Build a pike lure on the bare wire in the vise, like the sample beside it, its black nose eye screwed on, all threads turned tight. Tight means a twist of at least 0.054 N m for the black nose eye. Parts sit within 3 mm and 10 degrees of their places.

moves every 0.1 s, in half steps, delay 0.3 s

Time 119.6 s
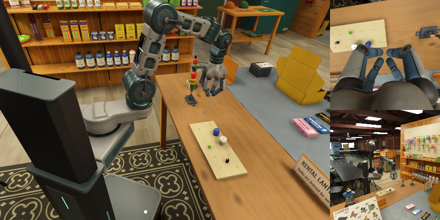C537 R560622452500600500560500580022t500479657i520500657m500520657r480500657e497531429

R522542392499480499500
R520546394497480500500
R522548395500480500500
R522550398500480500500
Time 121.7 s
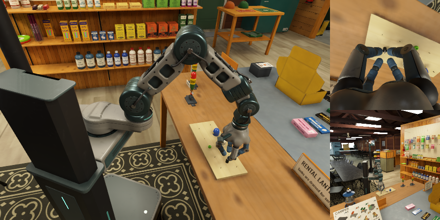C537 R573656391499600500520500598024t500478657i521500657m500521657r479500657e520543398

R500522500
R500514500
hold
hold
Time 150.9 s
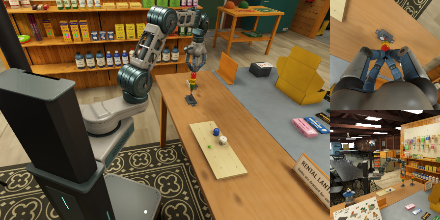C537 R546616516500600500510500599008t500488657i513500657m500515657r487500657e498541464

R504500501500612500500
R504500501500612500500
R506500500500612500500
R504500499500612500500
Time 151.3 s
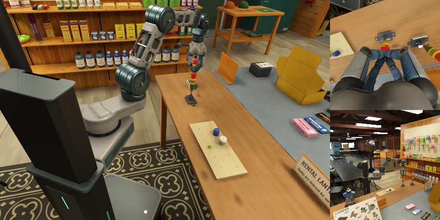C537 R546616516500600500585500553008t500488657i513500657m500515657r486500657e496541466

R504500499500612500500
R504500499499614499500
R504500499499614499500
R504500499500612497500i477501486r522501487
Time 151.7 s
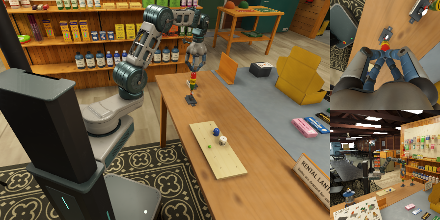C537 R546616516499600500597501475008t500488657i513500657m500515657r486500657e494541469

R503500497501614499500t500514492i478501486r523501486
R503500497500614500500
R503500497500614500500e497500503
R501500499500614500500
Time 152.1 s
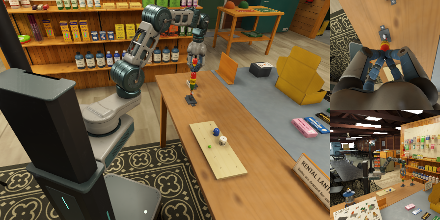C537 R547616516500600500558500418008t500487657i513500657m500514657r486500657e493541470

R500502497500606500500
R500502497499568499500t500513493i481501488m500479488r522501487
R499502499499528499500t500514492i479501487m500477486r524501485
R499502499500506500500i480501487r524501485
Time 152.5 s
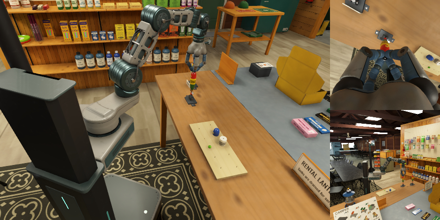C537 R547616516499600500471500404008t500487657i512500656m500514657r485500657e491542472

Ri480501487r524501485
Ri480501487r524501485
hold
R499500499t500507496i490500494m500488494r513501493
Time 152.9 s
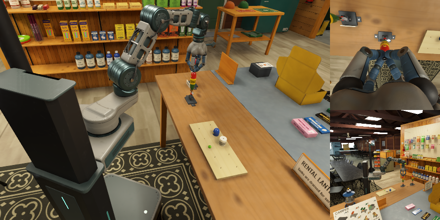C537 R547616516500600500452500412008t500487657i512500656m500514657r485500658e491542472

R499498499t500501500i500500501m500501500r499500500
R500492500t500498500i502500500m500502500r498500500
R500484500t500496500i504500500m500504500r496500500
R496470499500494500500t500489499i510500499m500510499r490500499
R491456497500480500500t500478500i523500501m500521500r479500500
R477448495500470500500t500474500i532500501m500530500r470500500
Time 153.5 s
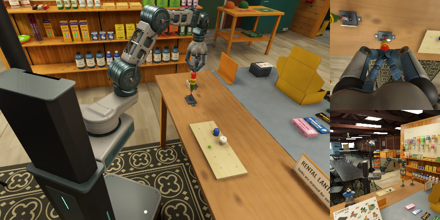C537 R547615516500600500452500412013t500485657i514500657m500517658r482500658e491542472

R452448489500466500500t500465501i538500501m500536501r465500500
R429456484500466500500t500463500i539500500m500538500r463500499
R418468481500466500500t500465500i540500499m500539499r462500499
R416480479499466501500t500466499i532500500m500532500r468500500
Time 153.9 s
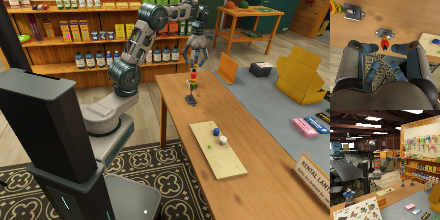C537 R542604515500600500469500405073t500454658i546500658m500546658r453500658e486538469

R414488479499466501500i522500499m500523499r478500500
R422494482499468501500i512500499m500513499r487500499
R436498485499468501500i506500499
R462502490499474501500
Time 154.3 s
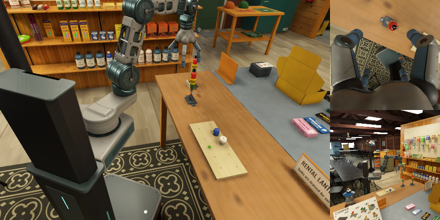C537 R527599511500600500490500400153t500413658i585500658m500585659r415500658e475532464

R483502494
R496502499
hold
R501502501500500500500
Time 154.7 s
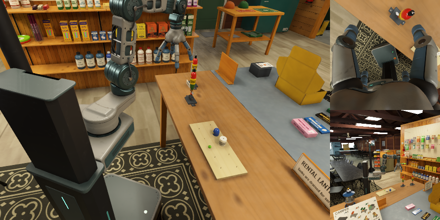C537 R515598509500600500511500401160t500407657i594500657m500594657r406500657e465529458

hold
hold
hold
hold
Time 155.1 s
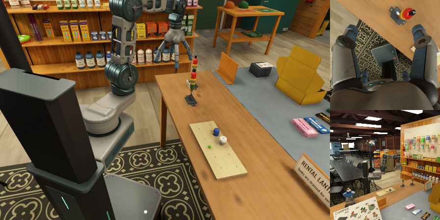C537 R515598509500600500511500401160t500407657i594500657m500594657r406500657e464528458

hold
hold
hold
hold
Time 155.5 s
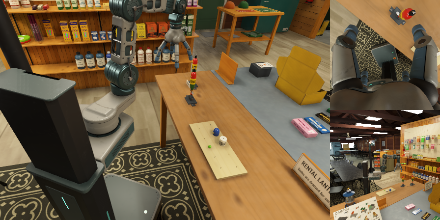C537 R515598509500600500511500401160t500407657i594500657m500594657r406500657e464528458

hold
hold
hold
hold
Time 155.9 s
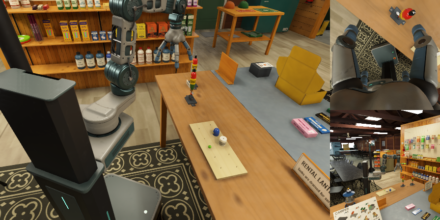C537 R515598509500600500511500401160t500407657i594500657m500594657r406500657e464528458

done
